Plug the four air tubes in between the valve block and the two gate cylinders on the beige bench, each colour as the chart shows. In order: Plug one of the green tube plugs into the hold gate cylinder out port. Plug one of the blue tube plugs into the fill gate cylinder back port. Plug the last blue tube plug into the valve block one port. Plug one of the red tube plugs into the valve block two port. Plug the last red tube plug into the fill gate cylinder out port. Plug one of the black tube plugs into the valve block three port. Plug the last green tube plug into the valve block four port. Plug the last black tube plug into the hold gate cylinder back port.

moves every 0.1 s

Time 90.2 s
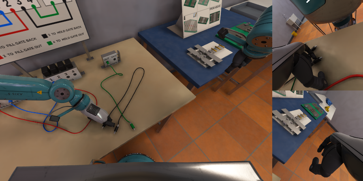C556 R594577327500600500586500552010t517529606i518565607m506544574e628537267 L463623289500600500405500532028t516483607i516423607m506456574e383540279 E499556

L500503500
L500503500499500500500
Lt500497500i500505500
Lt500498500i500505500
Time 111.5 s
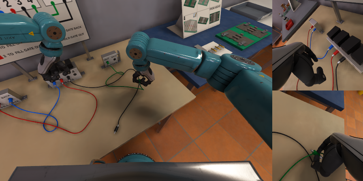C556 R503607333455589502589545500000t518536605i519557607m506545563e567558304 L417595332515599508584483551010t517471606i517434608m507456574e391523286 E499556

hold
R500500500
hold
B500500501
B501501508
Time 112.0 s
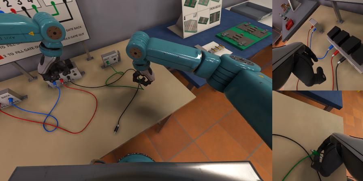C556 R503607333455589503589545497000t518536605i519557607m506545563e567558304 L417595332515599508584483551010t517471606i517434608m507456574e391523286 E499556

Rt503516492i504482487 B504503520
B506504534
B508506547
B510508557
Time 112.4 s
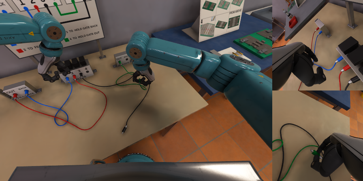C556 R503607333455589503589546497000t518536605i519556607m506545563e570558302 L417595332515599508584483551010t517471606i517434608m507456574e393523288 E499556

B511509565
B511509569
B511509570
B511509569
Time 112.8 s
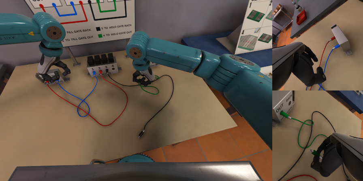C556 R503607333455589503589545497000t518536605i519556607m506545563e570558302 L417595332515599508584483551010t517471606i517434608m507456574e394523288 E499556

B511508564
B510507556
B508506546
R501499500501501501500 B505505534
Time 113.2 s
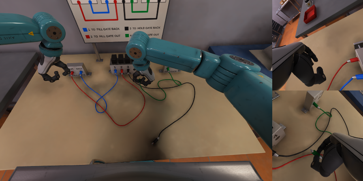C556 R503607333455589503589545497000t518536605i519556607m506545563e569558303 L417595332515598508584483551010t517471606i517434608m507456574e393523287 E499556

B503503520
hold
hold
hold
